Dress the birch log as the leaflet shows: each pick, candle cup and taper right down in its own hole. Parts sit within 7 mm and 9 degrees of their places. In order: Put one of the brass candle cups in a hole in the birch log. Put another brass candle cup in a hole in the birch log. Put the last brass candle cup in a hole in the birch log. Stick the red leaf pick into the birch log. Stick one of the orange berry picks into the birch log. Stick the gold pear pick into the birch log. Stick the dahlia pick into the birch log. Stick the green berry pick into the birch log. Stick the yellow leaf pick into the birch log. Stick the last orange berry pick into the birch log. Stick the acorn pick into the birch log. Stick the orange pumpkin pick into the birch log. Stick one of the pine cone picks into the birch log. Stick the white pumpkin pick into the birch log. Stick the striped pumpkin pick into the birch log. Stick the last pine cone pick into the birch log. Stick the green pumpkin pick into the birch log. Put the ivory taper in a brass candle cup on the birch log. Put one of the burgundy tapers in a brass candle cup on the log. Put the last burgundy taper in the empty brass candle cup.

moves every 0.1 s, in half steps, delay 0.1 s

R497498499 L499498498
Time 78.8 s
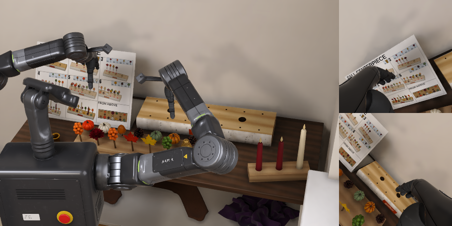C539 R485792620500600500506500600096t515488623i521606624m504606625r487607622l472604602e514762525 L414790662500600500494500400096t515512623i521394624m504394625r487393622l472396602e335760628

R496490498
R496478498
R495460492 L496498498
R490444485
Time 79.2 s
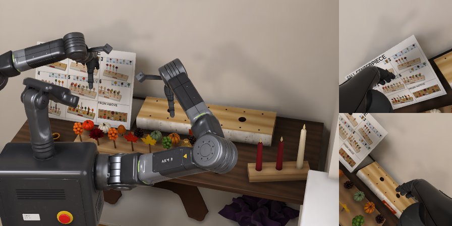C539 R485789620500600500506500600096t515488623i521606624m504606625r487607622l472604602e513760525 L414790662500600500494500400096t515512623i521394624m504394625r487393622l472396602e335760628

R473438463
R454444437
R440458415
R432472404
